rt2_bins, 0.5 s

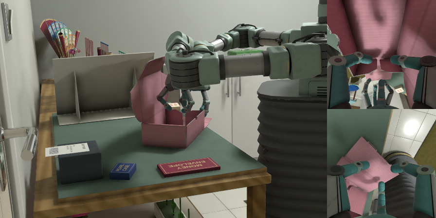R 491 -167 43, 1 10 -99, -96 -27 -4, 59, tips 0 -38 140, 26 16 132, -38 22 145. L 515 26 98, 10 -13 -99, 88 47 2, 75, tips 0 30 133, 27 -15 132, -66 -38 147. Base. Camera 91 1405 439, 32 -92 -23, -95 -32 -4

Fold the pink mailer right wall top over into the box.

0 127 126 128 129 127 151 177 128 132 124 129 128 128 134 125 120 127 94 87 128 128 128 120 128 128 128 128 128 128 128 128 128 128 128 128
